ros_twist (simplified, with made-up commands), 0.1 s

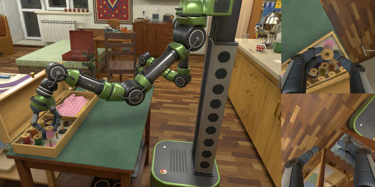R 399 -405 709, 0 0 -100, -67 74 -1, 50, tips 0 -34 146, 12 32 147, -12 33 147. L 639 593 876, -1 0 -100, 62 79 -1, 22, tips 0 20 146, 12 -22 147, -12 -17 147. Base. Camera 172 1264 1371, 12 -90 -42, -99 -14 1

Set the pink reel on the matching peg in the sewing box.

right_twist: {linear: {x: 0.000, y: 0.000, z: 0.000}, angular: {x: 0.00, y: 0.00, z: 0.00}}
right_gripper: {position: 0.050}
right_thumb: {thumb_x: 0.000, thumb_y: 0.000, thumb_z: 0.000}
right_index: {index_x: 0.000, index_y: 0.000, index_z: 0.000}
right_middle: {middle_x: 0.000, middle_y: 0.000, middle_z: 0.000}
left_twist: {linear: {x: 0.000, y: 0.005, z: -0.034}, angular: {x: 0.00, y: 0.00, z: 0.00}}
left_gripper: {position: 0.007}
left_thumb: {thumb_x: 0.000, thumb_y: 0.000, thumb_z: 0.000}
left_index: {index_x: 0.000, index_y: 0.009, index_z: -0.009}
left_middle: {middle_x: 0.000, middle_y: 0.000, middle_z: 0.000}
cmd_vel: {linear: {x: 0.000, y: 0.000}, angular: {z: 0.00}}
